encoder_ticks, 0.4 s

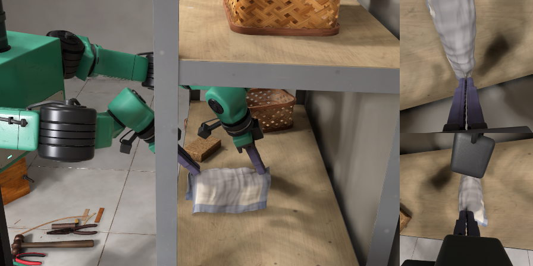R joints 94 -3 -112 108 41 -64 117, 406 212 693, 54 38 -75, 31 -92 -24, 2. L joints 64 44 -54 86 -139 100 -136, 554 263 700, 31 36 -88, -34 91 25, 2. Torso joints 511. Camera 768 -787 1312, -30 85 -44, 94 34 3
3120,2012,769,3282,2519,1318,3384,2,2780,2548,1437,3022,466,3181,502,2,511

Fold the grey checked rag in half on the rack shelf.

3123,2015,773,3288,2511,1318,3388,3,2779,2549,1437,3028,467,3184,506,3,511
